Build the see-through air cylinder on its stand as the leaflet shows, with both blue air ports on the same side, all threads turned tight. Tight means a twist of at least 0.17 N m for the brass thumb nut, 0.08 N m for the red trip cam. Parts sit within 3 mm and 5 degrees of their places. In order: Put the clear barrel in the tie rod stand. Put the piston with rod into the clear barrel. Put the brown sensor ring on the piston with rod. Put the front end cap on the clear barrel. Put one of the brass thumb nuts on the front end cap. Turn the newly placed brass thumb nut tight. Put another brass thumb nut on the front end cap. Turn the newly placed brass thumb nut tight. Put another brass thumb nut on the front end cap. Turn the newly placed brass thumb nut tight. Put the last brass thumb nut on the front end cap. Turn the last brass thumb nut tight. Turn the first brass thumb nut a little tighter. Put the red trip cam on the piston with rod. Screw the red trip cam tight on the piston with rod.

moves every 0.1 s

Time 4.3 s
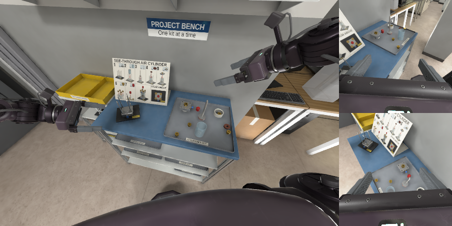C550 R550556342451565558569488572110e622521234 L432593323589540522525499403110e370566229

R501499499 L501499499
R500497498 L500497499
R500491498e500491502 L500491499e500492501
R501483499e500483502 L500482498e500484501
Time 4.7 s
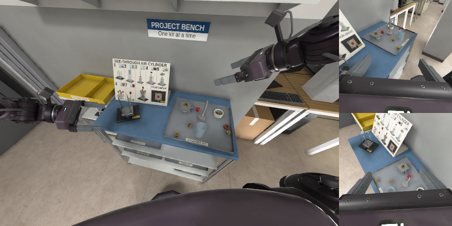C550 R550556342451565558569489572110e622522234 L432593323589540522525499403110e370567229

R501476499e500478502 L501476498e500480502
R501476498e500478502 L501476498e500480502
R501477498e500478502 L500476499e500480502
R501479499e500479502 L500479499e500481502
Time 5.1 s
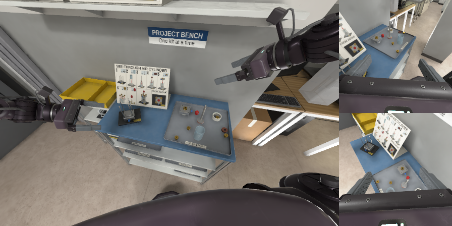C550 R550555342451565558569488572110e622522234 L432591323589540522525499403110e370566229

R500480499e500480502 L501481499e500482502
R500482499e500481502 L501482499e500483502
R501486499e501482502 L500485499e501484502
R501493498e501489502 Le501490501
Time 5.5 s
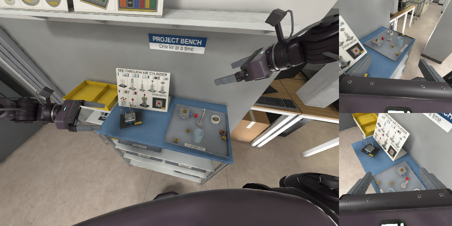C550 R551556342451565558569488572110e622521234 L432593323589540522525499403110e370566230

Re501496502
hold
hold
hold
L501498498 B502502499
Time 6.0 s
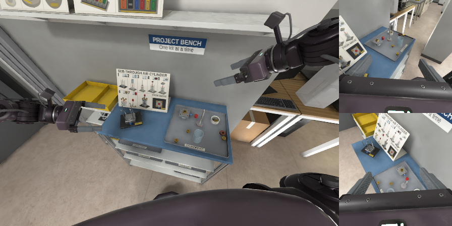C550 R550557342451565558569489572110e622521234 L432593323589540522524499403110e370566229

B507508496
B515516492
B523524489
B531532486
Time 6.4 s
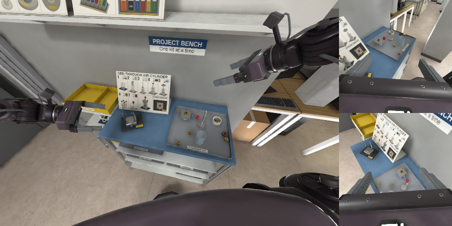C549 R550557342451565558569489572110e622521235 L431593324589541522525499403110e370566229

B537538483
B541542480
B543544479
B544546478
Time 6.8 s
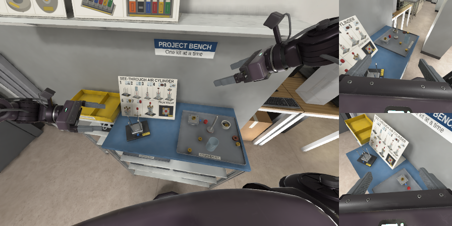C550 R551557342451565558569489572110e625521234 L432593324589540522524499403110e373566227

B544546478
B543544479
B540540481
B535536483
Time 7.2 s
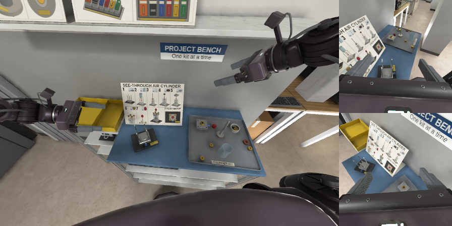C550 R551556341451566558569488572110e625521233 L433593323589540522524499403110e373565227

B529530486
B522523489
B514515493
B506507496
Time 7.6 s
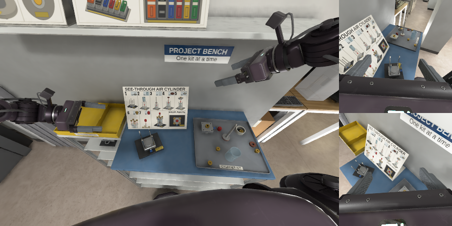C550 R551556341451566558569488572110e624521232 L433593323589540522524499403110e372565227

hold
hold
hold
hold
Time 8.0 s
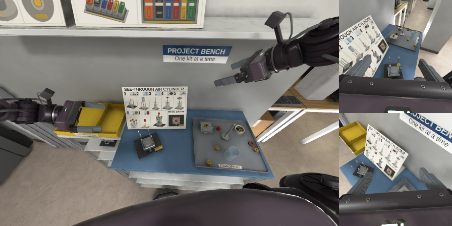C549 R550556342451565558569488572110e621521235 L432593323589541522524499403110e369565230

hold
hold
hold
hold
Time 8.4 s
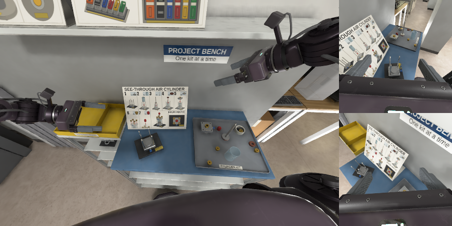C550 R551556342451565558569488572110e622521234 L432593323589540522524499403110e370566229

hold
hold
L500500500
L497502500499498502500
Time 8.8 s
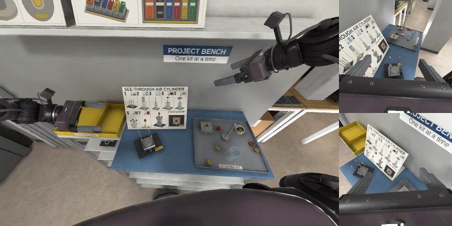C550 R550556342451565558569489572110e622521234 L432593324589541522525499403110e370566230

L493504500499496506500e498490496
L489506500498493508500e497485492
L485507500498490509500e497483487
L480509499498488510500e498482483
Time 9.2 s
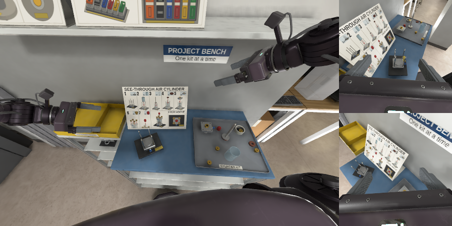C550 R550556341451565558569489572110e622521234 L426597324579552531537500407110e369559225

L474509499498485510500e499483479
L471508499498482509500e501484475
L469507497498480506500e503484473
L469505495499479503500e504487471
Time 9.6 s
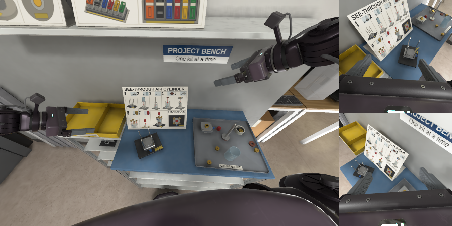C550 R551556342451565558569489572110e622521234 L413600324562562549561502421110e369552214

L472503495500479501500e505495471
L476501495501480499500e507500474
L481501494502483497500e507504476
L485500495502486497500e506503480
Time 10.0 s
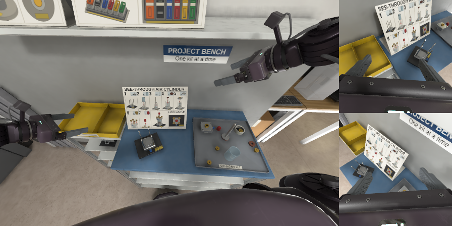C549 R551557342451565558569488572110e622521235 L403601322547559566581502441110e372551201

L490500496501489497500e505502486
L495500497501493498500e503502491
hold
hold
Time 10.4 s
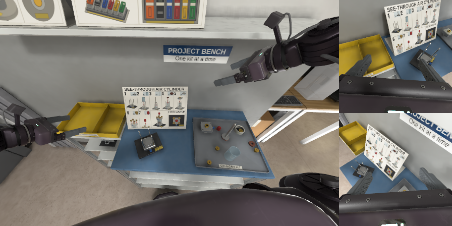C549 R550556342451565558569489572110e622521235 L401601322542557570585500448110e374552197

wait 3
L501499498
hold
L501499498
hold
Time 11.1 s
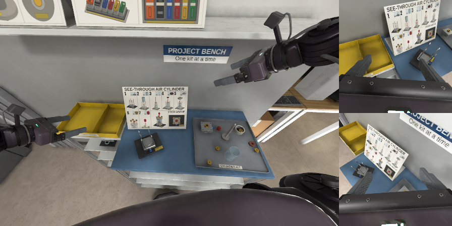C549 R550556342451565558569488572110e622521235 L401601321542557570585500448110e374552197

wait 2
R501500499
R504503500499502501500
R509507501498505502500
R513511503497507502500
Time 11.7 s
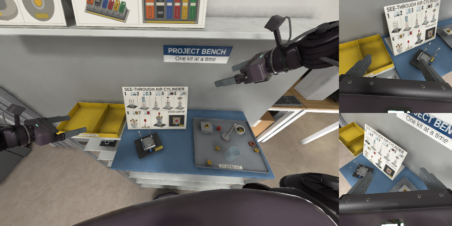C549 R553559343453566559572491568110e622522234 L401601321543557570585500448110e374552196

R518516504496509503500e503507501
R522521504495512504500e504509500
R525526504494515504500e504509499
R528532502492517504500e504510500
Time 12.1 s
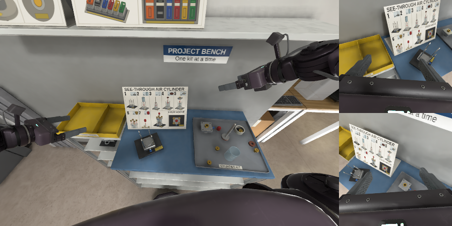C549 R563569345461568561585501553110e623525234 L401601321542557570585500448110e374552196

R530537499491518504500e504512500
R531540497491519504500e504512499
R531545493490519504500e504513500
R530548490490520503500e505515501
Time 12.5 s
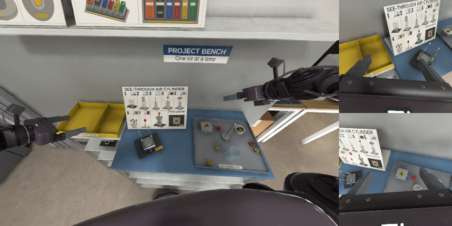C549 R576588343473575560596514525110e625530233 L401601321543557570585500448110e374552196

R528549486490520502500e505516500
R525550483490519501500e505517501
R521549480491518501500e503517503 L500499499
R517546478491517500500e504517502
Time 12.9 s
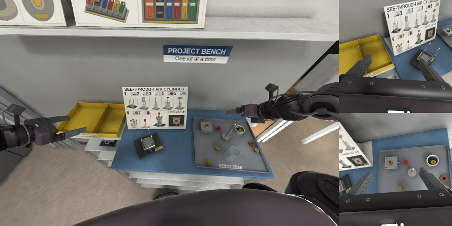C549 R586610336488583554598518495110e627537232 L401601321542558570585500448110e374552196

R514543476492515498500e504517501
R512541475493513497500e503517502
R509538475493512497500e502514505
R507535475493511497500e502513505
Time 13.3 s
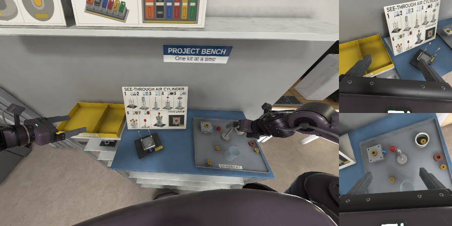C549 R591628325501589545596512473110e628543233 L401601321542558570585500448110e374551197

R504531475494509496500e502515504
R502526476495508496500e502513505
R502523477496507497500e502509503
R502519480496505497500e501509503
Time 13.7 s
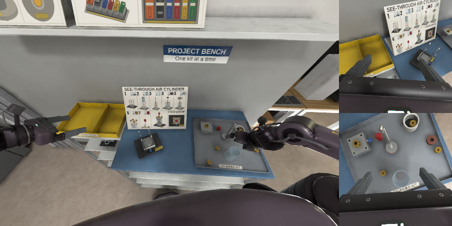C549 R592640315511592538592505462110e629549234 L401601321542557570585500448110e374552197

R501515483497504497500e501507504
R500511486498503498500e501505503
R500508490498502498500e500505503 Le501501500
R501505492
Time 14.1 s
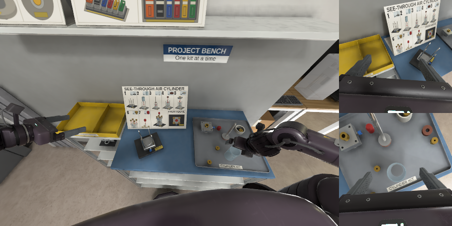C549 R592644310515593534591500458110e629552235 L401601321542557570585500448110e374553196

R501502496
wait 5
R500499499
hold
R500499499500501500500
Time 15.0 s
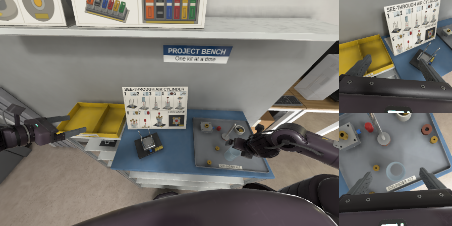C549 R592645310515593534591500458110e629552234 L401601321542557570585500448110e374552197

hold
R501499499500500500500
R501503499500500500470
R501510500
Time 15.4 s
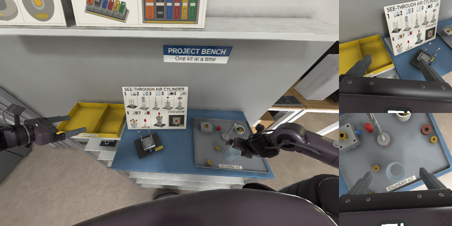C549 R592645310516593534590500457110e629552235 L401601321542557570585500448110e374552197

R501516501
R501519502500499500500
R501519502
R502517503
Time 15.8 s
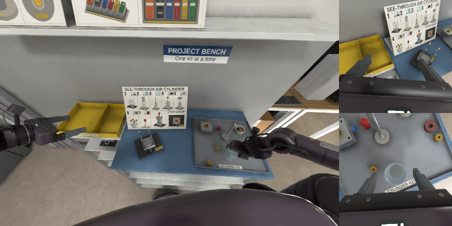C549 R592653311516593534591500458080e629552240 L401601321542557570585500448110e374552197

R502516502
R501514502
R502511501
R501505500
